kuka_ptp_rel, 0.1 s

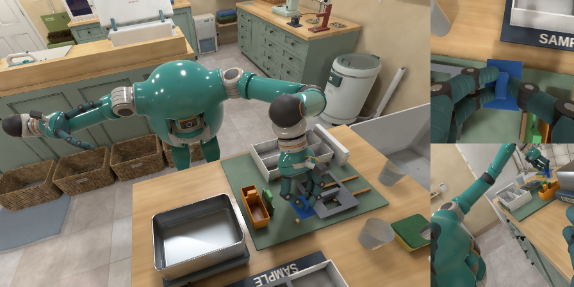R joints 2 72 60 122 -20 68 -115, 320 -272 238, 17 98 -7, 89 -19 -41, 126, tips 0 -75 146, 12 74 147, -12 74 147. L joints 107 66 -46 90 -112 101 -37, 650 273 122, 45 13 -88, 21 -98 -3, 6, tips 0 12 143, 12 -11 145, -12 -11 145. Torso joints 369. Base. Camera 880 54 598, -72 6 -69, 17 98 -10

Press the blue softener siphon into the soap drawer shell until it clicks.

R: PTP_REL {A1 -0.20, A2 -0.37, A3 -0.81, A4 0.18, A5 -0.32, A6 0.00, A7 -0.48}
L: PTP_REL {A1 1.39, A2 0.21, A3 -2.26, A4 0.45, A5 0.60, A6 1.06, A7 4.72}
L: GRIP(0.0)
SET_torso({t1 4.0})
